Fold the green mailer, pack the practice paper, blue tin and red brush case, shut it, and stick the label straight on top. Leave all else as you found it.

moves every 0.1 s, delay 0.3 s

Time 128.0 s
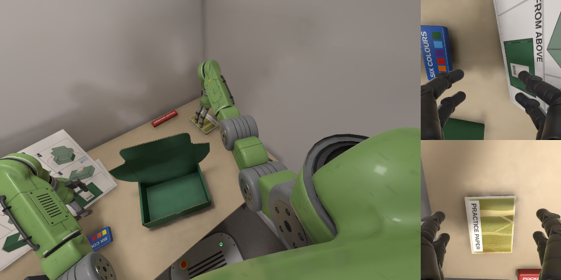C554 R500656400500600500426500433126t518428647i518572647m482572647r482428647e523597325 L387653288500600500447500585076t518546646i518454647m482454647r482546647e439611234

R498545501
R499536500
R500521499
R501506498
hold
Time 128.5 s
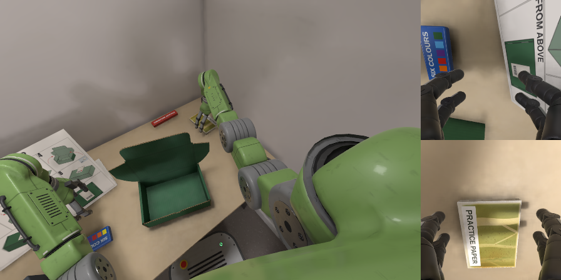C554 R499668400500600499426500433126t518428647i518572647m482572647r482428647e522602327 L387653288500600500447500584076t518546646i518454647m482454647r482546647e439611235

Rt500503500i500498500m500498500r500502500
Rt500503501i500495502m500495502r500505502
Rt500511503i500483504m500483504r500517504
Rt500501500i500499500m500499500r500501500
Rt500507501i500489502m500489502r500511502
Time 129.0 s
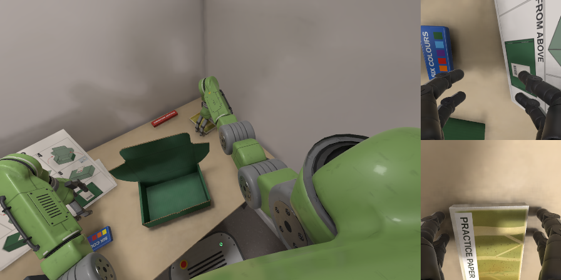C554 R499673400500600500426500433126t518429647i518572647m482572647r482428647e522604327 L387653288500600500447500584076t518546646i518454647m482454647r482546647e439611235

Rt500495498i500507497m500507497r500493497
Rt500501500i500497500m500497500r500503500
Rt500510501i500486501m500486501r500515501
R500500499t500515502i500479502m500479502r500521502
Rt500500499i500506498m500506498r500493498
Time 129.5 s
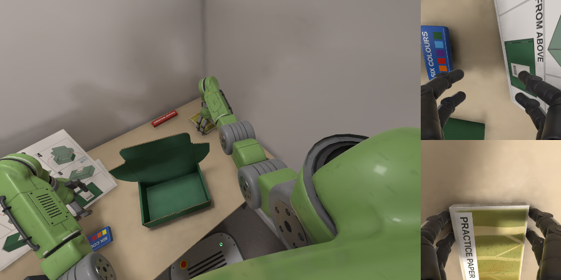C554 R499674400500600500426500433109t518436648i518561649m482561649r482438649e522604326 L387653288500600500447500585076t518546646i518454647m482454647r482546647e439611235

Rt500500499i500500499m500500499r500501500
Rt500507500i500491501m500491501r500511501
Rt500516500i500477501m500477501r500524501
Rt500522500i500469500m500469500r500531500
Rt500522500i500468499m500468499r500532499
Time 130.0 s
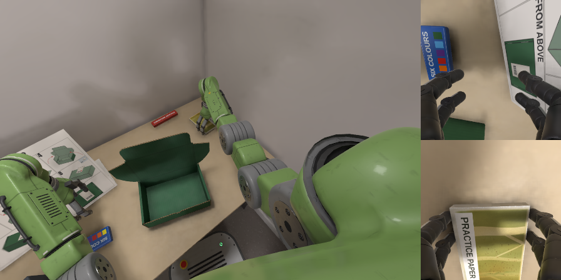C554 R499674400500600500426500433105t518439648i518560648m482561648r482438648e522604327 L387653288500600500447500585076t518546646i518454647m482454647r482546647e439611235

Rt500523500i500466499m500466499r500534499
Ri500465499m500465499
Rr500534499
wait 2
R501485499
R501472499
R500465499
R500467499
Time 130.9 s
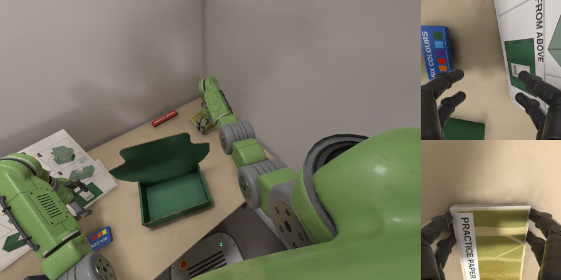C554 R499674400500600500426500433099t518443648i518557649m482557649r482443649e522604326 L387653288500600500447500585076t518546646i518454647m482454647r482546647e439611235

R500478499
R501491499
hold
hold
B499500500
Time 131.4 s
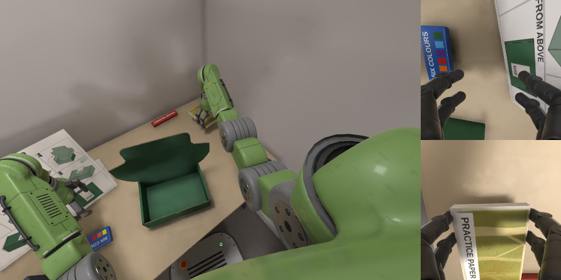C554 R499660400500600500426500433099t518443648i518557649m482557649r482443649e523600326 L387653288500600500447500584076t518546646i518454647m482454647r482546647e439611235

B491501500
B476502500
B461502500
R502493493 B450503500
B446503500
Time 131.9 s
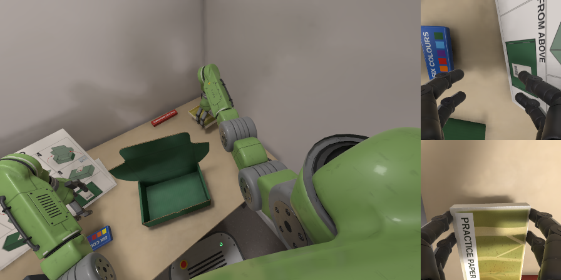C554 R500661399500600499426500433099t518443648i518557649m482557649r482443649e523599325 L387653287500600500447501585076t518546646i518454647m482454647r482546647e439611234

B449503500
B458503500
B473502500
hold
hold
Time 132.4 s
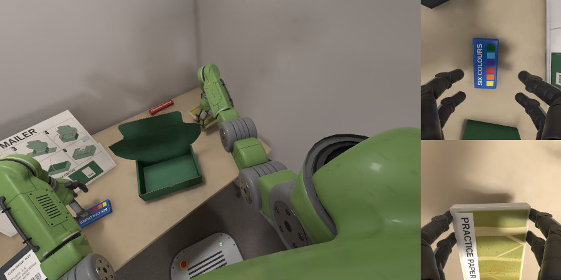C553 R499659401500600501426500433099t518443648i518557649m482557649r482443649e521600331 L386652289500600501446499584076t518546646i518454647m482454647r482546647e437612239

hold
hold
hold
hold
hold
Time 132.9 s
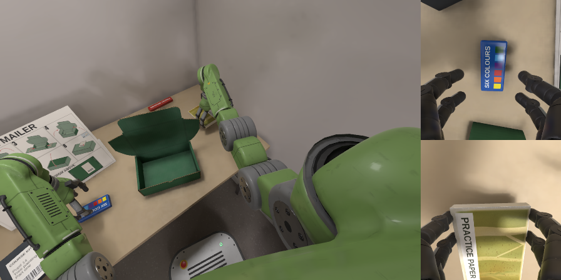C554 R499661400500600499426500433099t518443648i518557649m482557649r482443649e523599325 L387653288500600500447501585076t518546646i518454647m482454647r482546647e439611234

hold
hold
hold
R511494479500493500500
R522488458500486500500
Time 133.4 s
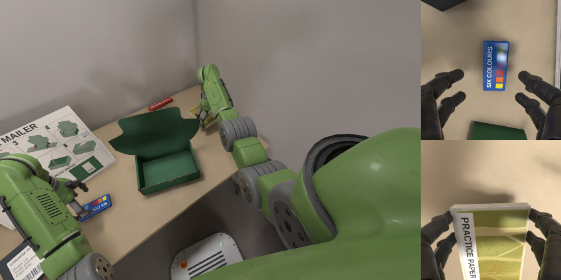C554 R499660400500600500426500433099t518443648i518557649m482557649r482443649e522599327 L387653288500600500446500584076t518546646i518454647m482454647r482546647e438612235

R527486447501482500500
R527485448500482500500
R527487450499482500500
R526488452498482500500
R525489451498482499500
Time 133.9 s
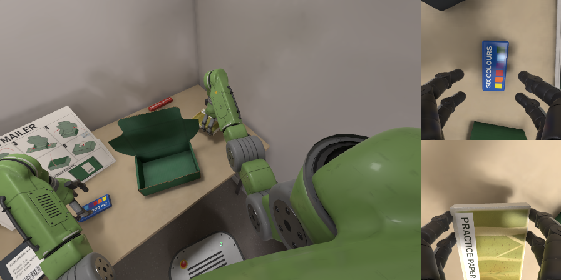C554 R507656384500600502441501420099t518443648i518557649m482557649r482443649e528605313 L387652288500600500447500585076t518546646i518454647m482454647r482546647e439611235

R523488450499481499500e513502457
R510489449499480499500
R494491451498480500500
R473495460498481500500
R458500470499483500500
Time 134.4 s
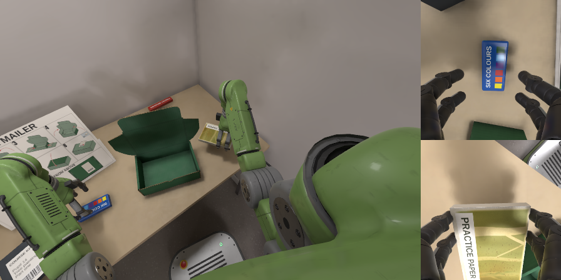C554 R520649359499600502470502405099t518443648i518557649m482557649r482443649e537607288 L387652288500600500447500585076t518546646i518454647m482454647r482546647e438611235

R450502473499484499500
R449502473499484500500
R450501473499483501500
R450501475499484501500
R448501482499485501500
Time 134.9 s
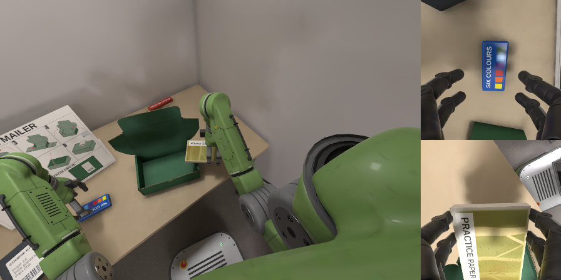C554 R502648341501600501502501400099t518443648i518557649m482557649r482443649e536610276 L387652288500600500447500585076t518546646i518454647m482454647r482546647e438611235

R445501493500487501500
R445502506500489501500
R449501513500491501500
R468500510
Re493497505
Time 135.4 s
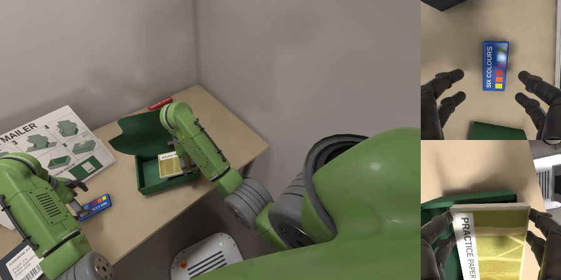C554 R475649333501600500528500404099t518443648i518557649m482557649r482443649e527611279 L387652288500600500447500584076t518546646i518454647m482454647r482546647e438611236

R501498499
hold
R502502500
R500519501500500501500
R500537501
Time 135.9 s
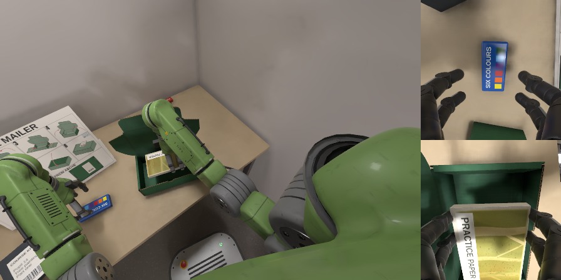C554 R464651335501600500534500406099t518443648i518557649m482557649r482443649e518610285 L387653288500600500447500584076t518546646i518454647m482454647r482546647e439612235

R500544500
R501540499
R501531499
R501521499t500517501i500474500m500474500r500526500
R501510499t500506501i500491501m500491501r500509501
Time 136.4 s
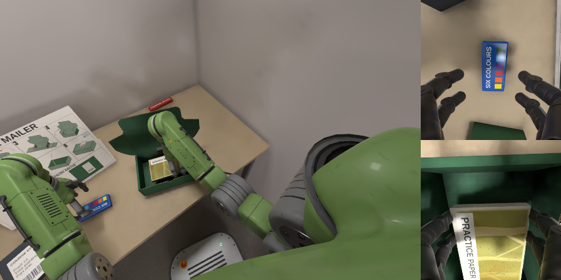C554 R464665336500600500534500406099t518443648i518557649m482557649r482443649e519618284 L387653288500600500447500585076t518546646i518454647m482454647r482546647e439612235

Rt500499500i500501500m500501500r500499500
Rt500499500i500501500m500501500r500499500
Rt500498500i500502501m500502501r500498501
Rt500498500i500502501m500502501r500498501
Rt500497500i500503501m500503501r500497501
R501500500t500497500i500501500m500501500r500499500
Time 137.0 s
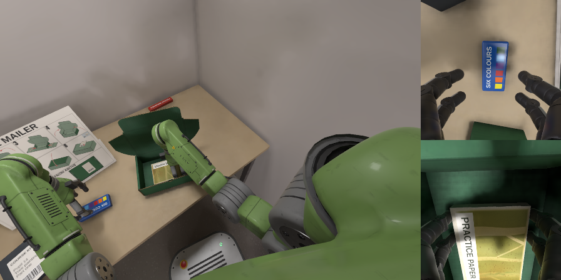C554 R464673336500600500534500406104t518440648i518560648m482560648r482440648e520623284 L387653288500600500447500584076t518546646i518454647m482454647r482546647e439612235

Rt500496500i500501499m500501499r500498499
Rt500497499i500501498m500501498r500499498
hold
Ri500502499m500502499
Ri500502499m500502499r500498499
R501496499i500502499m500502499 L501502500
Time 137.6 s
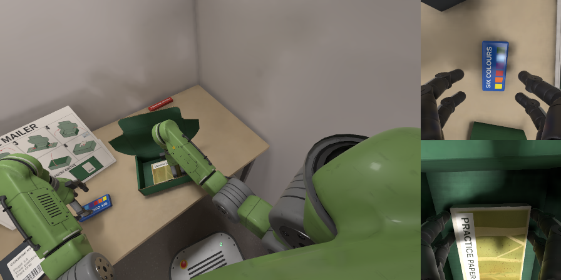C554 R464673336500600500534500406112t518435647i518562648m482562648r482437648e520623284 L387653288500600500447500585076t518546646i518454647m482454647r482546647e439612235

R501478499 L500515501
R501458499 L499530502
R501448500i500501500m500501500r500499500 L498536502
R504450499 L498534502
R522463496 L499530501
R541478494t500501500i500499500m500499500r500501500 L501526500t500497498i500502499m500502499r500498499
